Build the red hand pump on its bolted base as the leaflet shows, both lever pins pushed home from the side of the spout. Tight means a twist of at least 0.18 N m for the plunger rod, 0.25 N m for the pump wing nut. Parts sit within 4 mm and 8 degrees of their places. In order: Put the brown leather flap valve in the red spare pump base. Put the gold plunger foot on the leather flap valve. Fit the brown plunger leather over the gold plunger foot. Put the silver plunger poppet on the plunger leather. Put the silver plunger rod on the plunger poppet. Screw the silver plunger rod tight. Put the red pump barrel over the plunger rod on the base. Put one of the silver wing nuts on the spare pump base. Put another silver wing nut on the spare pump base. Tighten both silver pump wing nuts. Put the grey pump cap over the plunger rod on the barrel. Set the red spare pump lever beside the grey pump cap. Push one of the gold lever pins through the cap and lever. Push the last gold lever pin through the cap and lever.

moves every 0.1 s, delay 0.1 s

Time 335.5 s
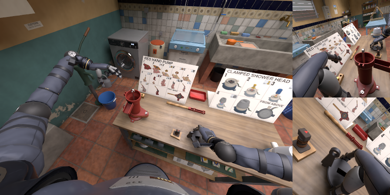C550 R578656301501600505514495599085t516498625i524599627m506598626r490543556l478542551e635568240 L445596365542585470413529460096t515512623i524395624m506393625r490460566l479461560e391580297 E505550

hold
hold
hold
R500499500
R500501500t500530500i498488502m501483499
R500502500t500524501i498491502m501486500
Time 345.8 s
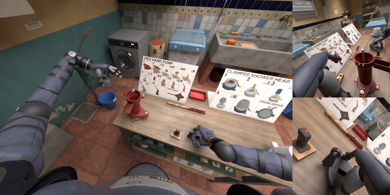C550 R578656301501600505514495599087t516497625i523599626m506599625r490543557l478542551e636568241 L445596365542585470413529460096t515512623i524395624m506393625r490460566l479461560e391580297 E505550

R500499500t501540499i499482503m500478499
R500498500
Rt501540497i499482502m500477498r500500499l500500499
R500497500i498482502l500501499
R500496500
R500495500
hold
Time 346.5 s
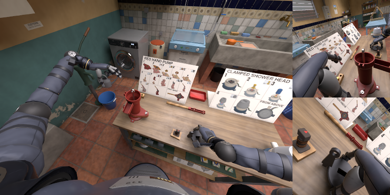C550 R578655301501600504514495599084t516499625i524598627m506599625r490542556l478542551e635568240 L445596365542585470413529460096t515512623i524395624m506393625r490460566l479461560e391580297 E505550

hold
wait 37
Rt500540498i498484502m501477499
hold
hold
hold
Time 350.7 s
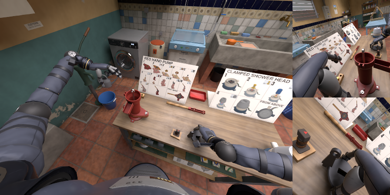C550 R578655301501600504514495599085t515499625i524598627m507599625r490542556l478542551e636567240 L445596365542585470413529460096t515512623i524395624m506393625r490460566l479461560e391580297 E505550

hold
hold
hold
hold
hold
hold
Rt503540498
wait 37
R499496500
R499493500
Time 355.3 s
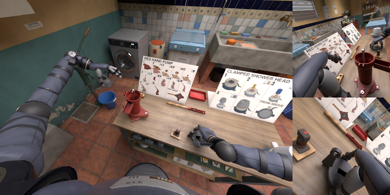C550 R578655301501600504514495599085t515498625i524598627m507599626r490542556l478542551e636567240 L445596365542585470413529460096t515512623i524395624m506393625r490460566l479461560e391580297 E505550

R499488503
R499483506t503540497i498485502m500477498
R498474512
R497469517
R494465523500501500500e501492510
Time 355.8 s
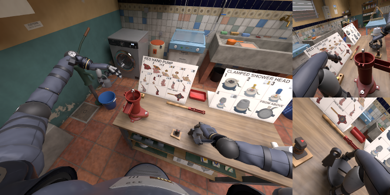C550 R578648304501600504515495599085t516499625i523598626m507599625r490542556l478542551e636565240 L445596365542585470413529460096t515512623i524395624m506393625r490460566l479461560e391580297 E505550

R491463527
R485461529
R479462528500501500500
R472464525500502500500t500539497m500476498
R466467521500503500500
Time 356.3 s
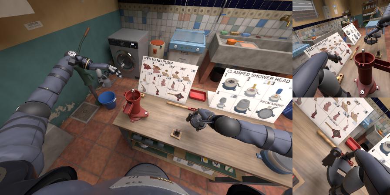C550 R572629318501600504516496599084t517499625i523598626m506599625r490542556l478542551e635564249 L445596365542585470413529460096t515512623i524395624m506393625r490460566l479461560e391580297 E505550

R460470516501504500500e480509551
R456471513501504500500e473508555
R454472511500504500500e467507556
R453473510500504500500e462504555
R454473510500503500500t499539497e457499552
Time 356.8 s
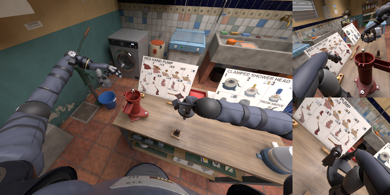C550 R548613327501600504523496597084t517499625i523598626m506599625r490542556l478542551e618569282 L445596365542585470413529460096t515512623i524395624m506393625r490460566l479461560e391580297 E505550

R455472511500503500500e456496547
R455471512500503500500e453486544
R455470512501502500500e454467540
R455470512501502500500e457455534
R456471512500503500500e456449528
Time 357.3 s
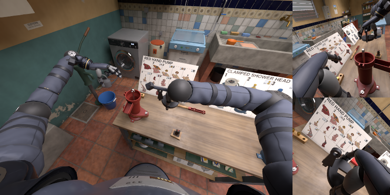C550 R526600333501600504528495596085t515499625i523598626m506599625r490542556l478542551e598562301 L445596365542585470413529460096t515512623i524395624m506393625r490460566l479461560e391580297 E505550

R455473513e456447520
R455475513500502500500e454450514
R454479513e451462510
R453482514501502501500e451478508
R454489513e453492506
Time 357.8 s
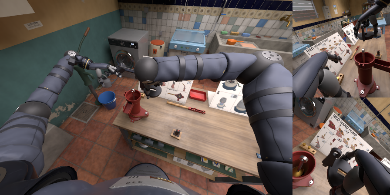C550 R499587340502600504532495595085t515499625i523598626m506599625r490542556l478542551e568536312 L445596365542585470413529460096t515512623i524395624m506393625r490460566l479461560e391580297 E505550

R457493512e455498504
R464498509e462501502
R471502507e471501500
R481504505
R488504503
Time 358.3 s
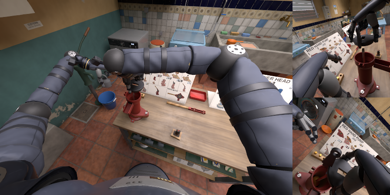C550 R480585346502600504533495594085t515499625i523598626m506599625r490542556l478542551e552536313 L445596365542585470413529460096t515512623i524395624m506393625r490460566l479461560e391580297 E505550

R495504501500501500500
R499503500
hold
hold
hold
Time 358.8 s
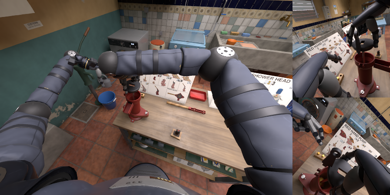C550 R477588347502600504534496594085t515499625i523598626m506599625r490542556l478542551e548537313 L445596365542585470413529460096t515512623i524395624m506393625r490460566l479461560e391580297 E505550

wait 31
Rt500540497i499485502
hold
hold
hold
hold
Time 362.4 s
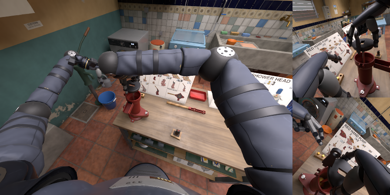C550 R477588347502600504534495594084t514499625i524598626m506599625r490542556l478542551e548537313 L445596365542585470413529460096t515512623i524395624m506393625r490460566l479461560e391580297 E505550

hold
hold
hold
hold
hold
hold
hold
hold
hold
hold
Rt502540498i498486502
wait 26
Rt503540498m501476499
hold
hold
hold
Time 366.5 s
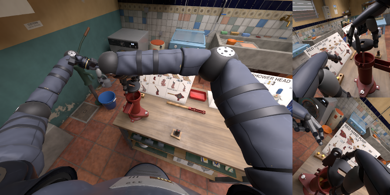C550 R477588347502600504534495594085t516499625i523598626m507599626r490542556l478542551e548537313 L445596365542585470413529460096t515512623i524395624m506393625r490460566l479461560e391580297 E505550

hold
hold
hold
hold
hold
hold
hold
hold
Rt500540497
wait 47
R501499499
R501501498500499499500
R501505498500499498500
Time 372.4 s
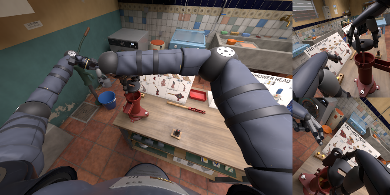C550 R477588347502600504534495594085t515499625i523598626m507599626r490542556l478542551e548537313 L445596365542585470413529460096t515512623i524395624m506393625r490460566l479461560e391580297 E505550

R500507498
R500509498
R500511499
R500512499
R500512499
